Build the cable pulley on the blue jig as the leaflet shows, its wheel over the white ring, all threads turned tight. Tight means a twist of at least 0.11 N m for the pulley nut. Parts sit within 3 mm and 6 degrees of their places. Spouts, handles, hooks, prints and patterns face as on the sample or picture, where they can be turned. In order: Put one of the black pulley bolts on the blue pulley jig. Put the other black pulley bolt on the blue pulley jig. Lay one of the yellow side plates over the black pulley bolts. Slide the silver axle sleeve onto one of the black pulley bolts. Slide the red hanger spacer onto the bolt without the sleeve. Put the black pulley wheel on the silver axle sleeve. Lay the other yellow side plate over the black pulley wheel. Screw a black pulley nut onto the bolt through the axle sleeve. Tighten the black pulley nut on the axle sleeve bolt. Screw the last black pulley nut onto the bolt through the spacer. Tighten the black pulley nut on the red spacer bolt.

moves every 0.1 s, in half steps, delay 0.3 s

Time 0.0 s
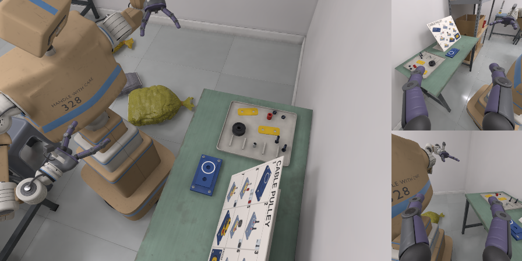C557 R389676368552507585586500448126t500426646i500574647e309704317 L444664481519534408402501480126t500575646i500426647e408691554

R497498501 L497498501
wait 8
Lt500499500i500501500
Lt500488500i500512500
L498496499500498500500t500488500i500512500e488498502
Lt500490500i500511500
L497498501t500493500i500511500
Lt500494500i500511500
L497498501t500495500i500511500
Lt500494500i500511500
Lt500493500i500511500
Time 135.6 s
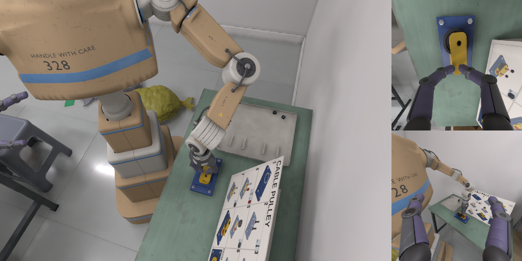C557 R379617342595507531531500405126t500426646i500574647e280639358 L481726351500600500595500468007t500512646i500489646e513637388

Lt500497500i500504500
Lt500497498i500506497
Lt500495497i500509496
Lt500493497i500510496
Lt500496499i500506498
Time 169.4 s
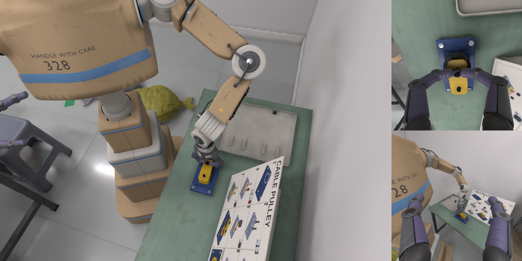C557 R379617342595507531531500405126t500426646i500574647e281640358 L485734362500600500585500447012t500515629i500486629e517629388

L499500502500608500500
L499500504500610500500
L500500504500608500500e490482481
L501498503500606500500e491490485
L499500502500606500500
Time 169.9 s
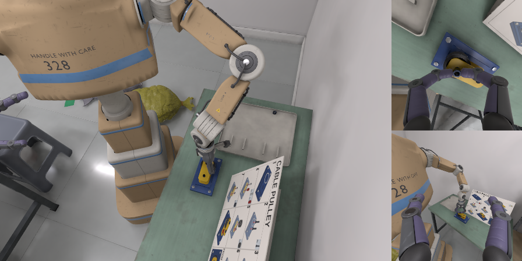C557 R379617342595507531531500405126t500426646i500574647e281640358 L485734362500600500505500400012t500515628i500486629e516625384

L499500502500608500500e497502497
L501498503500608500500
L501500503500606500500e502506505
L499500502500606500500
L501500503500604500500
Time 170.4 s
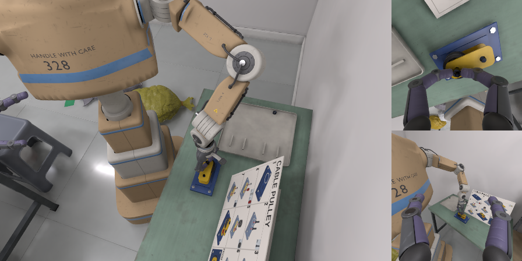C557 R379617342595507531531500405126t500426646i500574647e281640358 L485734362501600500421501438012t500515629i500486629e515623382

L501500503500600500500i500505499
L499498502500570500500t500499500i500502500
Lt500501500i500499500
L501500503502470501500t500503500i500497500
L501500503502420501500t500503500
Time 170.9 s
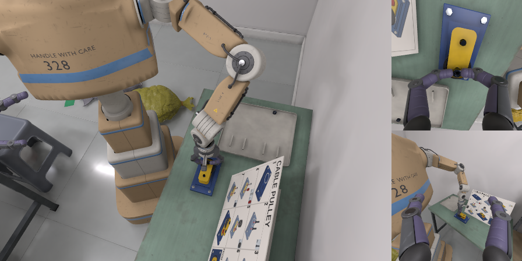C557 R379617342595507531531500405126t500426646i500574647e280640358 L485734362501600499403501525012t500515629i500486630e515621381

L501498503500396500500
L499496502500390500500t500502500i500498500
L499498502500392500500t500501501
L499498502500392500500t500501501i500499501
L501498503498390499500i500499501
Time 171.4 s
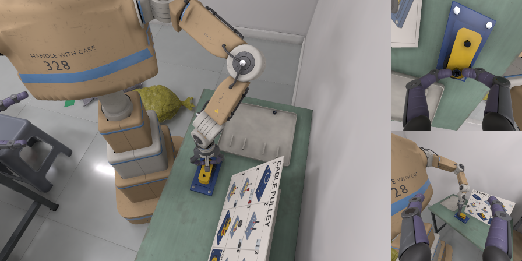C557 R379617342595507531531500405126t500426646i500574647e280640358 L485734362500600500403500476018t500518629i500483630e516624384

L501496503498390499500
L499498502500390500500
L499498502500390500500e500512506
L499498502500390500500
L499496502500390500500
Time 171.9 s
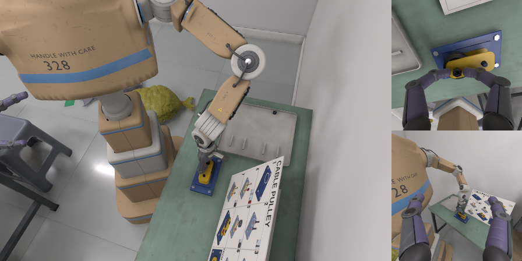C557 R379617342595507531531500405126t500426646i500574647e280640358 L485734362500600500466500406021t500519630i500481631e518629389

L499496502500392500500
L499498502500392500500
L499498502500390500500
L499498502501392498500
L499498502501390498500e498510506
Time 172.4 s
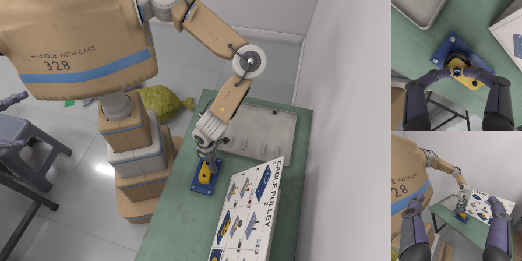C557 R379617342595507531531500405126t500426646i500574647e281640358 L485734362500600500559500419021t500519630i500481631e518633392

L499498502500392500500
L499496502500390500500
L499498502500390500500
L499498502500390500500
L499498502498388499500
